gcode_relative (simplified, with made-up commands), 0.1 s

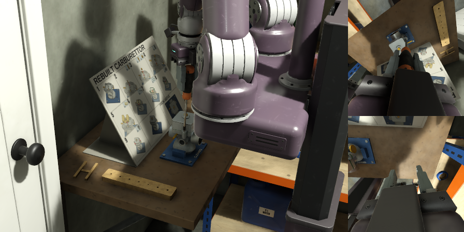R 287 -397 172, -1 1 -100, 22 -97 -1, 50. L 264 -136 262, 0 1 -100, 62 78 1, 33. Base. Camera -191 1050 852, 34 -81 -48, -92 -40 3

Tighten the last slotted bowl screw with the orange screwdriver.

T2 G91 G1 X-0.2 Y-0.2 Z3.0 A0.1 B0.0 C2.0 S23.2
